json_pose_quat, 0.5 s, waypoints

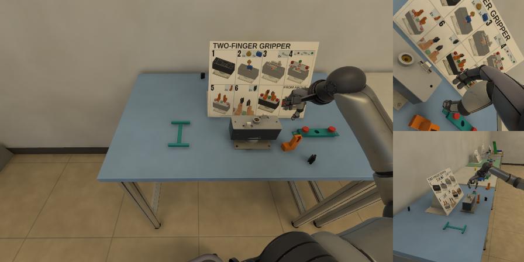R 419 -475 144, 0 0 -100, 93 -36 0, 35, tips 13 16 105, 20 63 105, 5 63 105, -9 34 55. Base. Head -20 49. Camera 125 -29 539, 62 -23 -75, -34 -94 0
{"arm": {"position": [0.419, -0.475, 0.144], "rotation": [0.001, -0.825, -0.565, 0.001], "gripper": 0.035, "thumb": [0.013, 0.016, 0.105], "index": [0.020, 0.063, 0.105], "middle": [0.005, 0.063, 0.105], "ring": [-0.009, 0.034, 0.055]}, "base": [0.000, 0.000, 0.000], "head": [-0.350, 0.850]}

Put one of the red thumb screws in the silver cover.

{"arm": {"position": [0.418, -0.475, 0.144], "ring": [-0.009, 0.034, 0.056]}, "base": [-0.044, -0.116, -0.010]}
